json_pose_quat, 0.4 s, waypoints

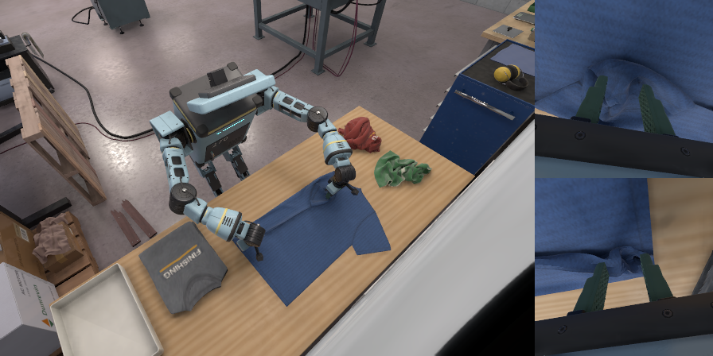R 555 -234 54, -37 1 -93, -1 -100 -1, 40. L 623 248 51, -19 0 -98, 0 -100 0, 40. Base. Camera 1030 -462 1207, -48 36 -80, 64 77 -3
{"right": {"position": [0.555, -0.234, 0.054], "rotation": [0.004, -0.982, 0.004, 0.191], "gripper": 0.040}, "left": {"position": [0.623, 0.248, 0.051], "rotation": [0.002, -0.996, -0.001, 0.095], "gripper": 0.040}, "base": [0.000, 0.000, 0.000]}

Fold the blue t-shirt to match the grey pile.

{"right": {"position": [0.574, -0.235, 0.124], "rotation": [0.001, -1.000, 0.003, -0.028]}, "left": {"position": [0.627, 0.247, 0.119], "rotation": [0.002, -0.999, -0.001, -0.052]}}
